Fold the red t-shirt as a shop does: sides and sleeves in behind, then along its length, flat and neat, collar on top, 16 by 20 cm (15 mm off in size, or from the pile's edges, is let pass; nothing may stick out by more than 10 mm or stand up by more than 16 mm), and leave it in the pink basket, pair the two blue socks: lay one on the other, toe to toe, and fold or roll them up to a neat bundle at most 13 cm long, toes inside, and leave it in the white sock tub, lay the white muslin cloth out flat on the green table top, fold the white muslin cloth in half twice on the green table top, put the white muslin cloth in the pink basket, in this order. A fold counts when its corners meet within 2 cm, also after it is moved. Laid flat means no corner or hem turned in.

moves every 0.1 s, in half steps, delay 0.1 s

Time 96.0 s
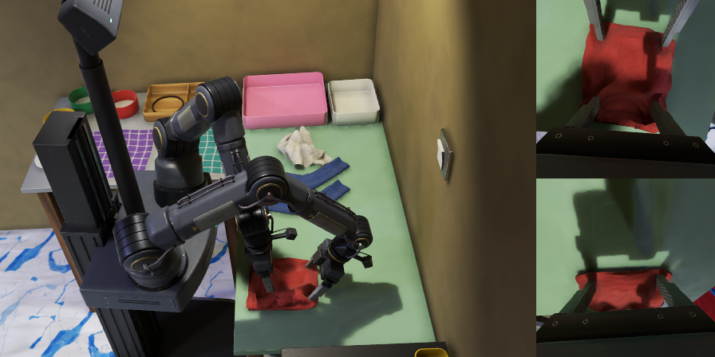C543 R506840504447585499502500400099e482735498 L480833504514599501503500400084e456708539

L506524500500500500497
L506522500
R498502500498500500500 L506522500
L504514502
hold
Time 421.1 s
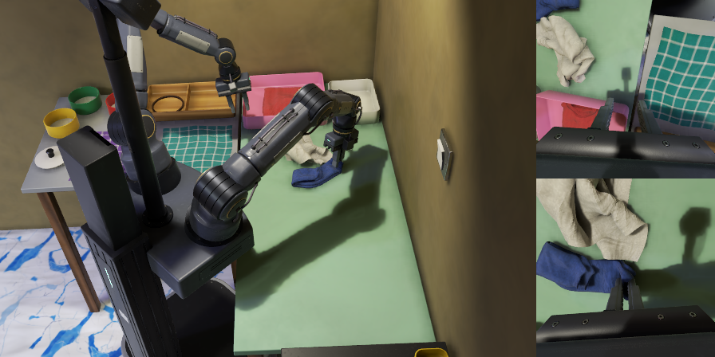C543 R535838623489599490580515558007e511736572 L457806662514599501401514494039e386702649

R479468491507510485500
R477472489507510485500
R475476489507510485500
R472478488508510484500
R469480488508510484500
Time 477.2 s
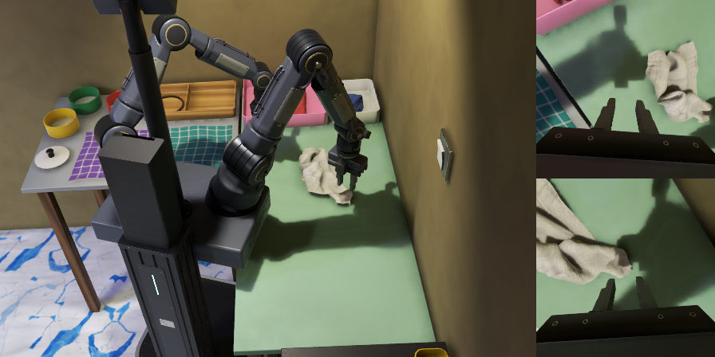C543 R539823582500600499583500445033e510694565 L485815638514599498585487449033e417708625

R498486520500462500500 L502500504504516500500
R499486524500462500500 L504500504502518500500
R499488530500462500500 L505500506502518500500
R500488532500464500500 L505500506504516500500
R500490536500464500500 L504500504504516500500
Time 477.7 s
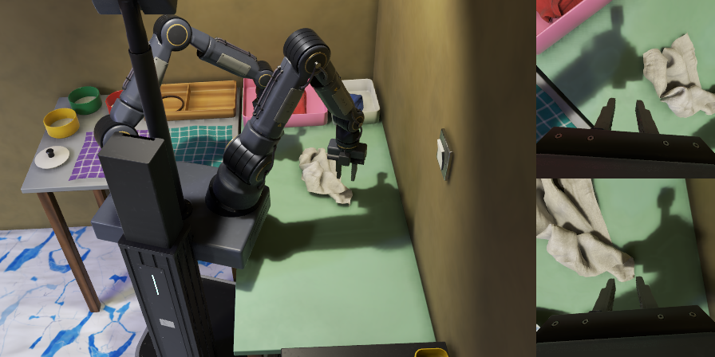C543 R539820589500600499597500476033e509693565 L487815640514599499576489436033e418709626

R500490538502464500500 L504500504502516500500
R498490540502462500500 L505500506502518500500
R498492540500462500500 L505500506504518498500
R501492542500462500500 L506500503504518498500
R501492544500464500500 L506500503502516500500
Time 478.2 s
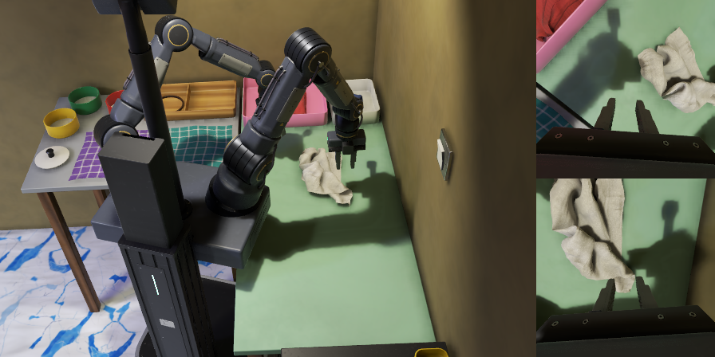C543 R540818600500600500600500509033e510695568 L489816641514599499565490425033e418711628

R499494544500464500500 L506500503502516500500
R499496544500464500500 L505500506504516500500
R499496542500462500500 L505500506504516500500
R498496538502464500500 L504500504502516500500
R498496538502464500500 L506500503502518500500
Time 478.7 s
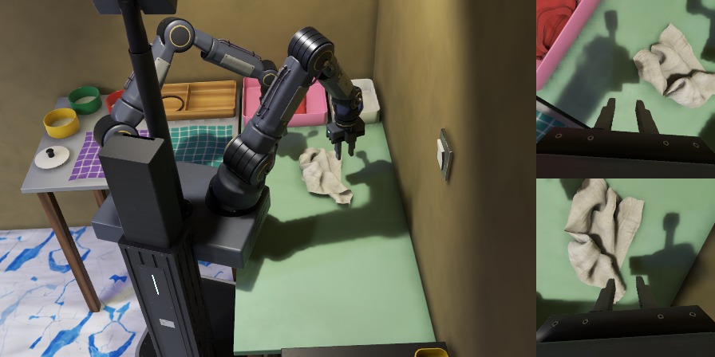C543 R540817611500600499591501541033e512697572 L491816643514599500554492416033e419713630

R498498538500464500500 L505502506504518500500
R498500536500462502500 L505502506504520500500
R496500537500462502500 L507500505502520500500
R496504537500464502500 L507500505502520500500
R496504537500464500500 L505502506502518502500
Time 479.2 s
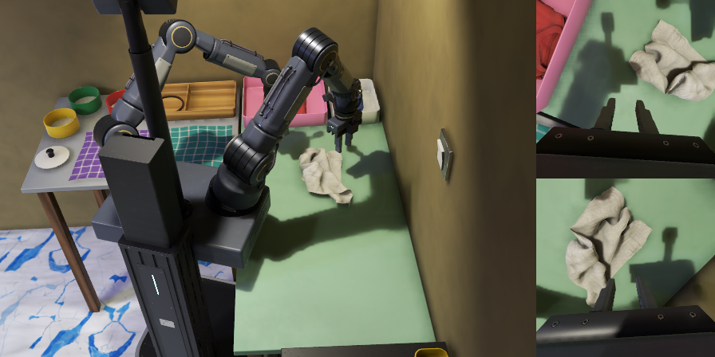C543 R540818621498600499572502569033e515700577 L493817644514599499538494408033e420716632

R496506537500462502500 L505504506504520502500
R496506537500462502500 L505504506504520500500
R496510537500464502500 L505502506502520500500
R496510539500464500500 L507502507502520500500
R496512537498464502500 L507504505502520500500
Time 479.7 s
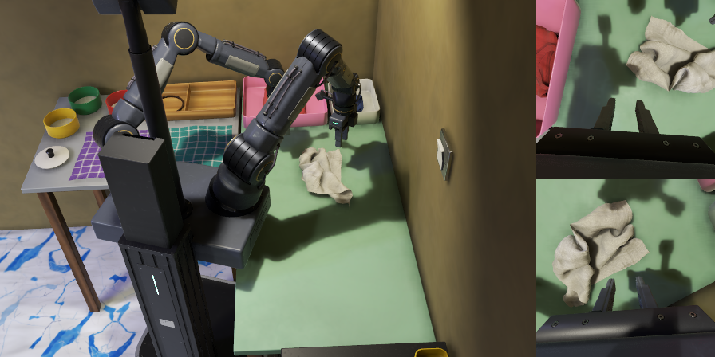C543 R540820631497600498546503589033e519705583 L495818646513599499521497402033e421719634

R494512537500464502500 L505504506504518500500
R496514537500462502500 L505504506504518500500
R496514539500462500500 L505504506502520502500
R496514535500466502500 L505504508502518502500
R493514531500470502500 L505502506502516500500
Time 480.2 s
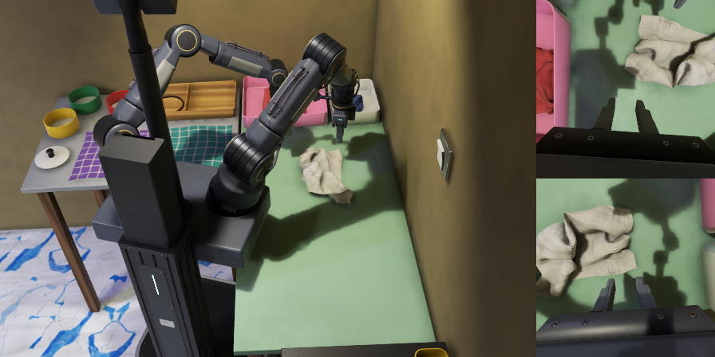C543 R539824641496600496514504599033e522712589 L497819648512599500504499400033e422722636

R495512525500474500500 L504502504502514500500
R494508521500480500500 L502502502502510500500
L500500500502506500500
L498498498
hold
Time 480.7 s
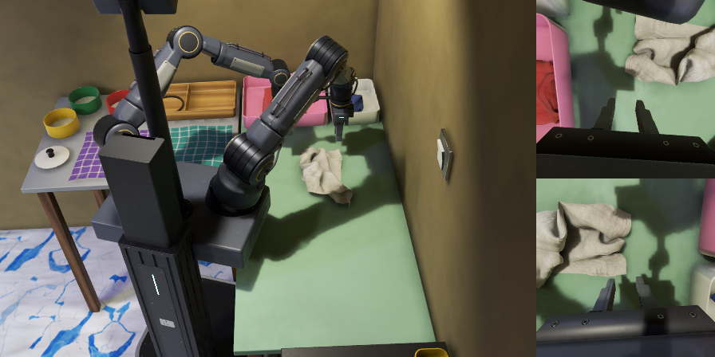C543 R538827645496600495500505600033e523715592 L498820649512599500496500400033e423723637

hold
hold
hold
L496498500
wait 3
R498518496
R497538494502498498500
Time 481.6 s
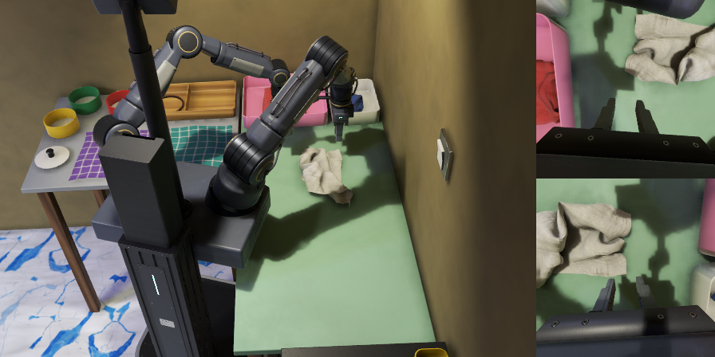C543 R538827645496600496500504600033e523716593 L497820649512599500496500400033e423723637

R495550492
R495546492
R495546491500500498500
R495544491
R495528494
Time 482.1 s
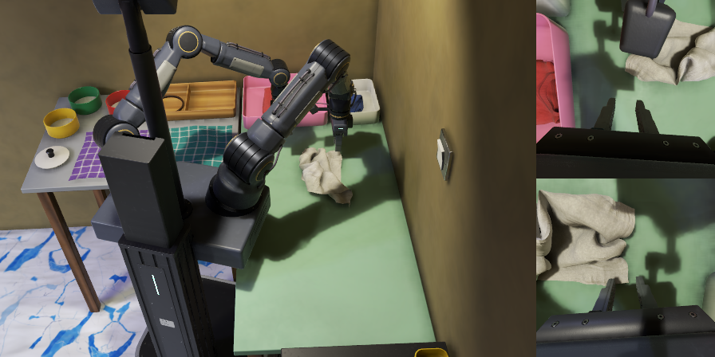C543 R538839644498600496500504600033e526722597 L497820649512599500496500400033e423723637

hold
hold
hold
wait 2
R498500500
R498502498
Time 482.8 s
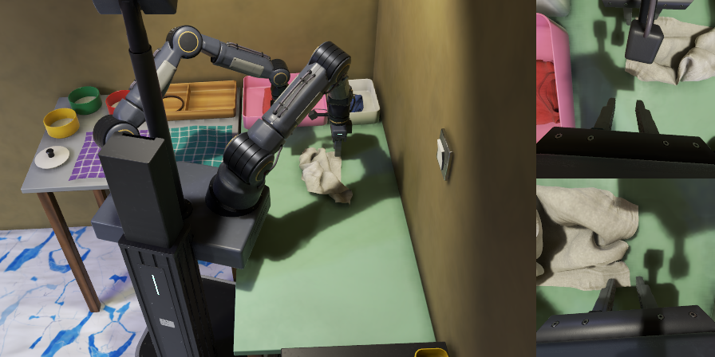C543 R538842643498600496500504600033e526723598 L497820649512599500496500400033e423723637

R498504498500500498500
R498504498
R498504498
R498504498
R498504498
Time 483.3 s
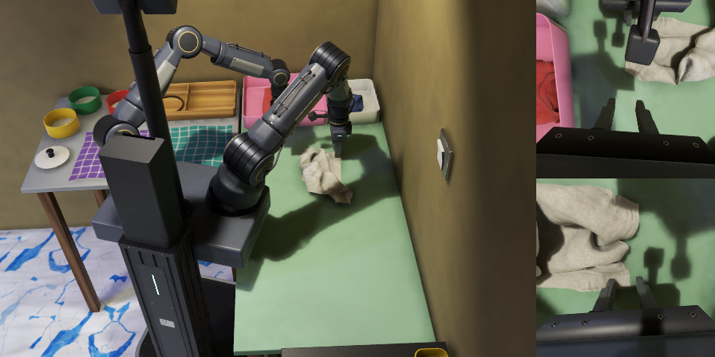C543 R538843643499600496500504600033e526723598 L497820649512599500496501400033e423723637

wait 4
R498502498500500500496
R498502496
R497502494500500500492
R497502492
R499502492498500500495
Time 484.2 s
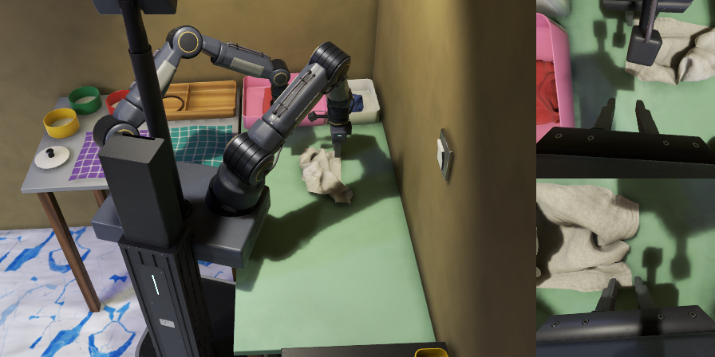C543 R538843643499600497499503600025e526723598 L497820649512599500496500400033e423723637

R499502492
R497502494500502500494
R497502492
R497502492500500500497
R497502492
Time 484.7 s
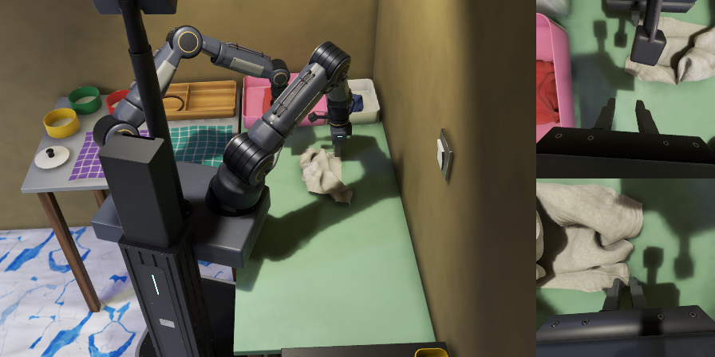C543 R538843642499600496500504600012e526722598 L497820649512599500496500400033e423723637

R497504492500500502497
R497502492
R497502492500500500497
R497502492
R497504492
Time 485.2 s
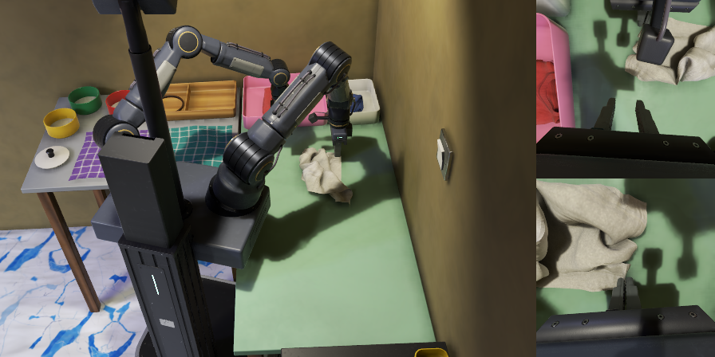C543 R538843641499600496500504600002e526722597 L497820649512599500496500400033e423723637

R497502492
hold
hold
R498504496
hold
hold
hold
R498502496
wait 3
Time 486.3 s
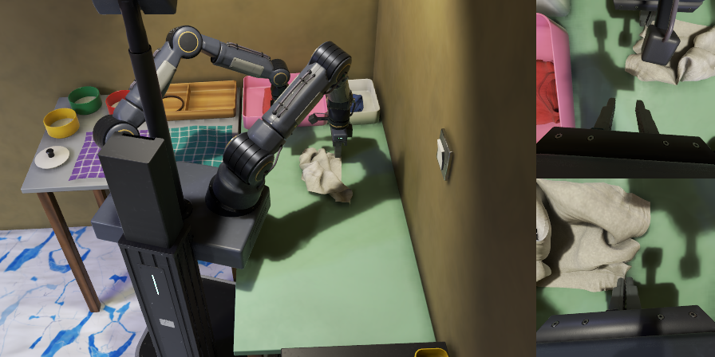C543 R538843640499600496500504600002e526722596 L497820649512599500496500400033e423723637

R502498498 L506502499
R508490499 L516506498500502502500
R516482500500502498500 L526512497500502504500
R520476502 L534516498501502506500
R527476503 L538522498499504506500
R529478505 L538526498497504506500
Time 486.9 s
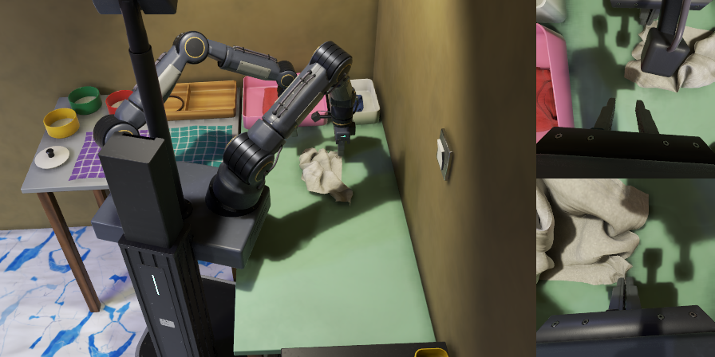C543 R542840640499600496501504600002e527721594 L504823649509600500495500400033e430732635

R529482505 L536528498494504505500
R525484503 L532526498494504505500
R519488504 L524522499496504504500
R514492502 L518518498
R506496501 L508508497
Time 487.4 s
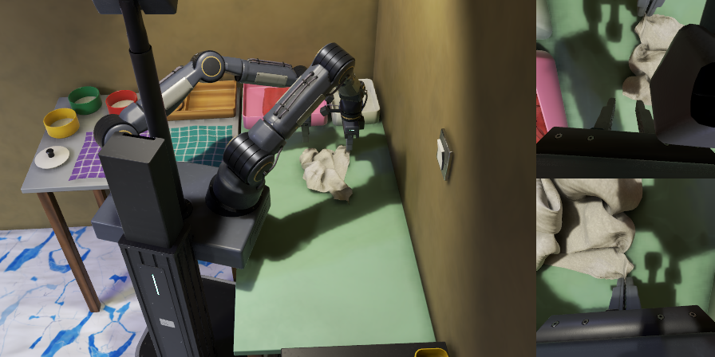C543 R549836642499600496501504600002e528721593 L512830649503600495491496400033e439746632

L500502498500500500500
hold
hold
L498520500500506500500
L498542500500510500500
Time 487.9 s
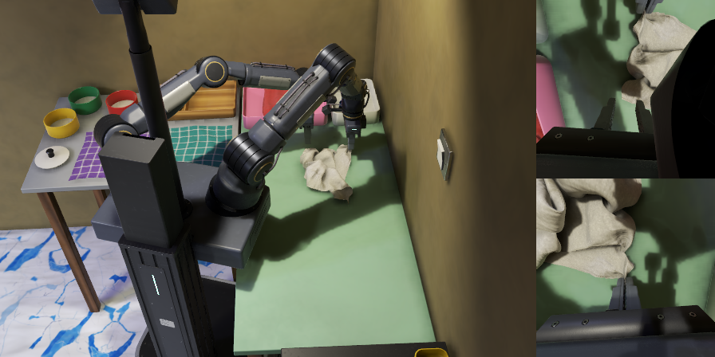C543 R549836642499600496501504600002e528721593 L513831649503600495491496401033e440748632

L496554500502512500500
L498548502502512500500
L498530500
hold
hold
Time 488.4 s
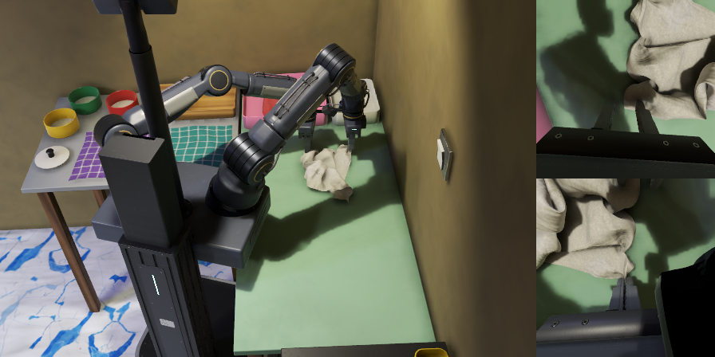C543 R549836642499600496501504600002e528721593 L513842649502600496482496402033e441755631

hold
L498500498
L498502498
L498504498
L498504498
L498504498
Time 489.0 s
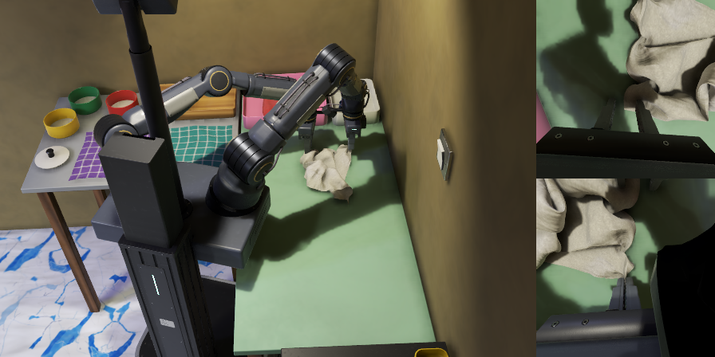C543 R549836642499600496501504600002e528721593 L513843649502600496482496402033e441755631

L498504498
L498504498
hold
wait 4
L496504498500500498496
L496504496
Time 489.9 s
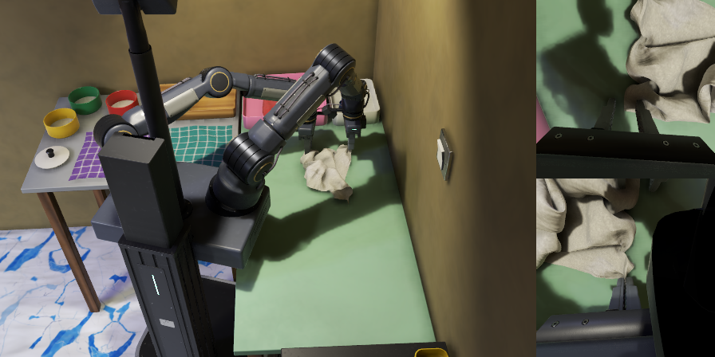C543 R549836642499600496501504600002e528722593 L513843649502600496483497402033e441755631

L495504494498500500492
L495504492
L497504492498500500496
L495504491
L495504491500500500495
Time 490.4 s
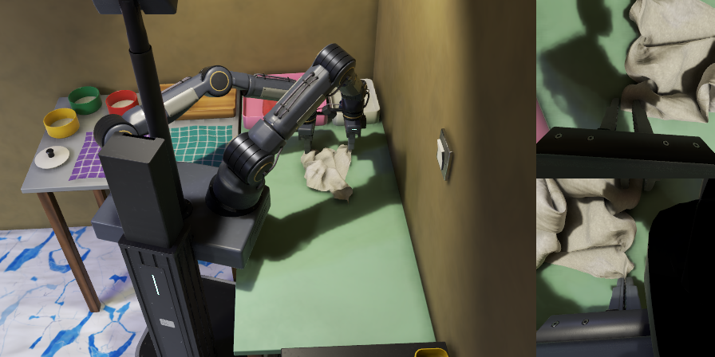C543 R549836642499600496501504600002e528722593 L513843649503600496483496402021e441755632

L495504491
L497504492500502500494
L497504490
L495504492500500500497
L495504492
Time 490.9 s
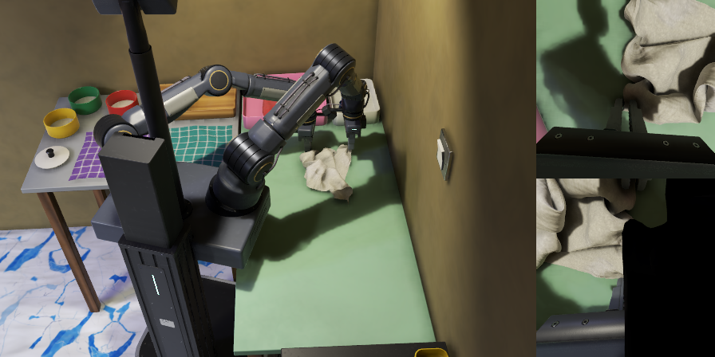C543 R549836642499600496501504600002e528722593 L513843647503600496482496402006e441754631

L495504492500500500497
L495502492
L495502492
L497504492
L497504492
